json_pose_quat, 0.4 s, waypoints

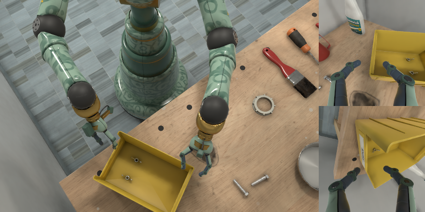R 572 0 998, 53 32 -79, 16 87 46, 38, tips 0 -24 96, 0 24 97. L 612 241 1040, 78 -16 -61, -24 -97 -5, 36, tips 0 24 96, 0 -23 97. Camera 688 177 1775, -30 -6 -95, -14 99 -2
{"right": {"position": [0.572, 0.000, 0.998], "rotation": [0.250, 0.143, 0.934, 0.210], "gripper": 0.038, "thumb": [0.000, -0.024, 0.096], "index": [0.000, 0.024, 0.097]}, "left": {"position": [0.612, 0.241, 1.040], "rotation": [0.029, 0.889, -0.120, 0.441], "gripper": 0.036, "thumb": [0.000, 0.024, 0.096], "index": [0.000, -0.023, 0.097]}}

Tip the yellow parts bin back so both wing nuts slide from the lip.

{"right": {"position": [0.583, 0.003, 0.977], "rotation": [0.282, 0.099, 0.942, 0.156], "thumb": [0.000, -0.025, 0.096]}, "left": {"position": [0.625, 0.237, 1.022], "rotation": [0.007, 0.897, -0.116, 0.425], "thumb": [0.000, 0.024, 0.097]}}
